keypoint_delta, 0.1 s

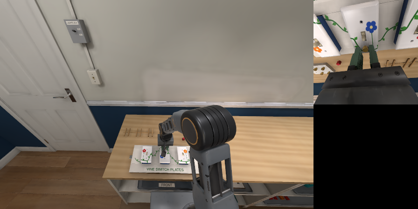R 53 645 388, 0 100 0, -100 0 -2, 20. Base. Camera 731, 0 60 80, 100 0 0

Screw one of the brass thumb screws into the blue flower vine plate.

R500512500500500502500500498 B500500500
